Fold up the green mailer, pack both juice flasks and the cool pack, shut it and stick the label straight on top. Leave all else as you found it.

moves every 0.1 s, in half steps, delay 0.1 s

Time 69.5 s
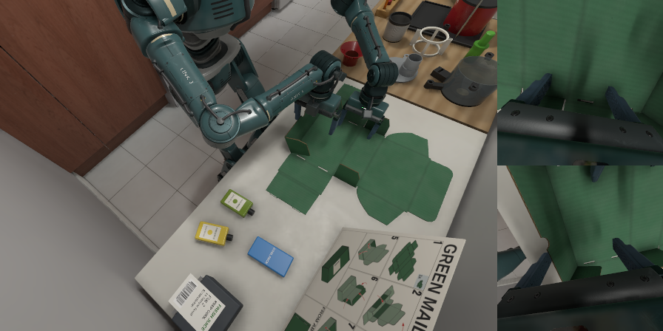C561 R541659371504600496579494438110e477607333 L580676378492599489420500560096e572608456

R454498545483524470500
R452522554485524472500
R470550545491526477500
R493562530498530480500
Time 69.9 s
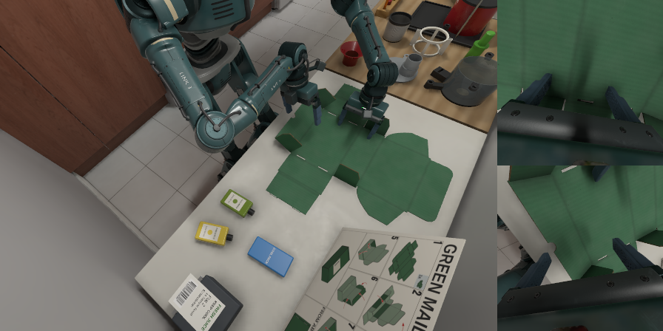C561 R532661381523596482563471428110e472612334 L580676378492599489420500560096e572608456

R519538511504534485500
R540508492511534493500
R546498473515530504500
R544504459520524514500
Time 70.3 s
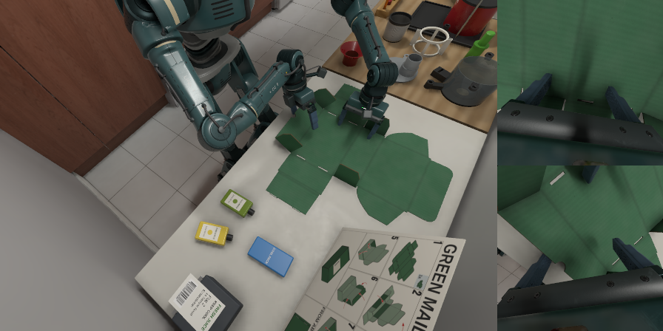C561 R536667383525595480541471414110e472619339 L580676378492599489420501560097e572608456

R545520452522524518500
R537536458522522521500
R521542468517522520500
R509540479516522518500
